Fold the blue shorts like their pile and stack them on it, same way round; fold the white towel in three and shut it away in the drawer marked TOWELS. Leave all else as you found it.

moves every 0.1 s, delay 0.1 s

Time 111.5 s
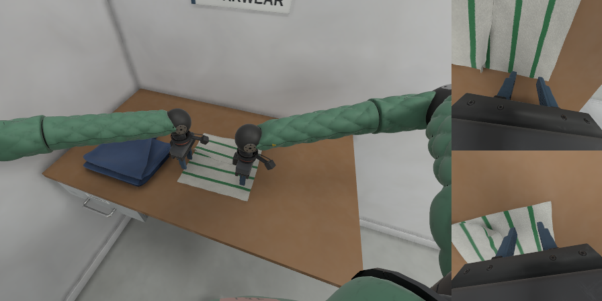C549 R515666359500600500467500406043e634576343 L458666379500600500467500406043e348581320 E490548

R513501548e498495502 L514501552e536502527
R512501547e497498503 L513501551e537503525
R511500545e495498504 L512500548e536504523
R510502539 L511502542e535507520
R508502530 L508502533e530507516
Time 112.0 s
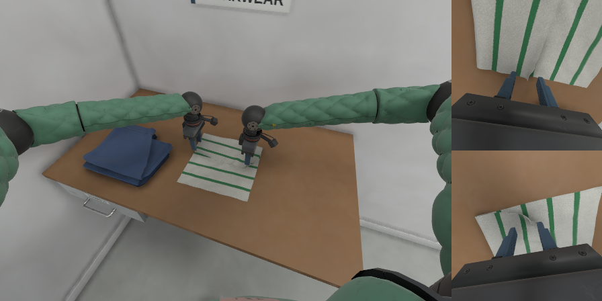C549 R521668383500600500467500406043e634572343 L465668405500600499467499406043e365581331 E490548

R505503520 L505503522e523506511
R503506512 L502506513
R502509505 L500509505
R501511503 L500510502
R500510501 L499510500
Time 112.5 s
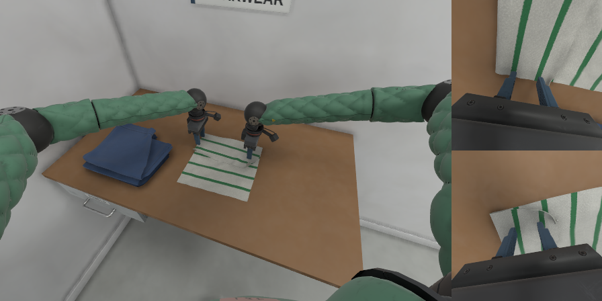C549 R524672392500600500467500406043e633573344 L468672414500600500467500406043e374584335 E490548

R501507493 L498508495
R503503485 L496504490
R505502479 L494501486
R506501478 L493500484
R505502481 L494502486
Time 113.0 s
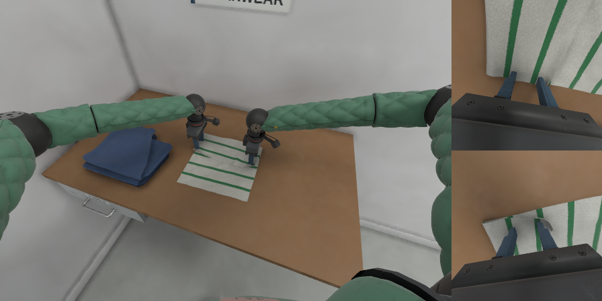C549 R526676385500600500467500406043e636575341 L466675409500600500467500406043e370586333 E490548

R502504486 L495504489
R501505490 L497505492
R501504493 L498504495
L499501497
R500499497 L499500497
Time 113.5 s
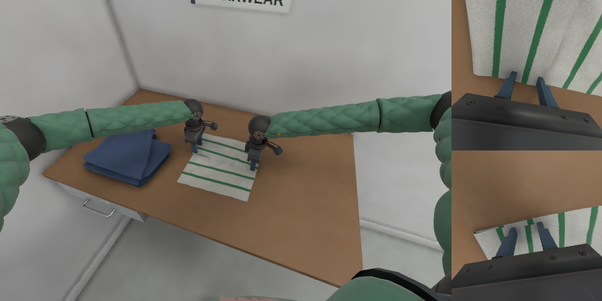C549 R527678381500600500467500406043e638576340 L464677407500600500467500406043e368587332 E490548

R500495497 L499495497
R499489497 L499489497e503496503
R498484496 L498484496e501493503
R497483494 L498483494
R496487490e497494504 L497487489
